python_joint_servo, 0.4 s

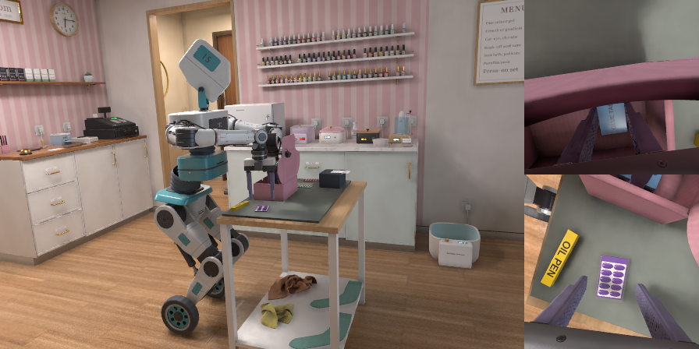R joints 93 54 -97 104 -89 85 -51, 457 -264 67, 0 0 -100, 98 19 0, 82. L joints 81 1 -89 78 81 -89 76, 441 -65 27, 0 0 -100, -3 -100 0, 44. Torso joints 236. Base. Camera 1048 -1792 496, -35 92 -20, 94 35 -5
right.servo_j([1.628, 0.940, -1.692, 1.813, -1.558, 1.490, -0.891])
right.gripper.move(0.082)
left.servo_j([1.415, 0.011, -1.549, 1.360, 1.419, -1.555, 1.323])
left.gripper.move(0.044)
torso.move(0.236)
base.move(0.000, 0.000, 0.000)

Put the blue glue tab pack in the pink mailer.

right.servo_j([1.566, 0.931, -1.714, 1.803, -1.609, 1.429, -0.887])
left.servo_j([1.416, 0.009, -1.553, 1.365, 1.412, -1.554, 1.331])
left.gripper.move(0.051)
